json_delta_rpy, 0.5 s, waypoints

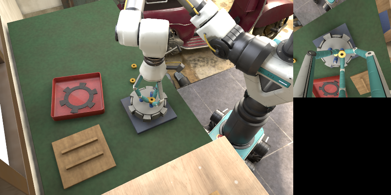R 447 -272 105, 0 0 -100, 97 23 0, 18, tips 0 -16 198, 13 7 198, -13 9 198. Camera 817 47 787, -43 -40 -81, -70 72 2

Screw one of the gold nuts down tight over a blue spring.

{"arm": {"position": {"x": -0.1, "y": -0.1, "z": -0.6}, "rotation": {"roll": -0.1, "pitch": -0.2, "yaw": -60.8}, "grip": 0.02, "thumb": {"thumb_x": 0.0, "thumb_y": 16.0, "thumb_z": -5.0}, "index": {"index_x": -22.7, "index_y": -12.4, "index_z": -10.0}, "middle": {"middle_x": 21.3, "middle_y": -13.7, "middle_z": -9.1}}}
